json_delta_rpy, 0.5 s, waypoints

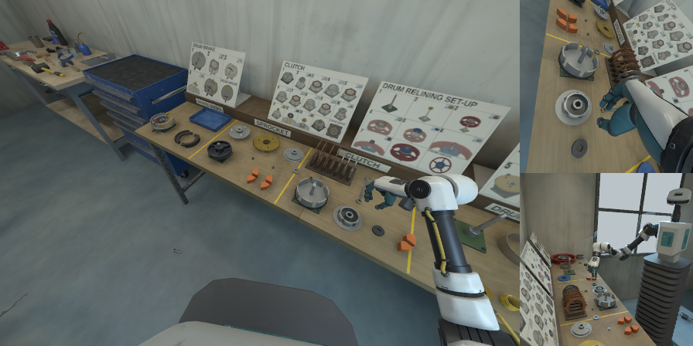R 477 -331 121, 0 0 -100, 84 55 0, 22, tips 15 28 124, 24 64 126, 6 65 125, -10 40 67, -21 39 60. Base. Camera 70 7 678, 65 10 -75, 15 -99 0

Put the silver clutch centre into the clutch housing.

{"arm": {"position": {"x": 0.5, "y": 0.4, "z": -0.7}, "grip": 1.00, "thumb": {"thumb_x": 0.1, "thumb_y": -40.0, "thumb_z": -1.3}, "index": {"index_x": -0.4, "index_y": 42.1, "index_z": -1.5}, "middle": {"middle_x": 0.0, "middle_y": 40.8, "middle_z": 0.1}, "ring": {"ring_x": -0.2, "ring_y": -0.3, "ring_z": -0.8}, "little": {"little_x": 0.3, "little_y": 0.8, "little_z": -0.7}}, "base": {"forward": 0.0, "left": -0.1, "turn_left": 0.0}}
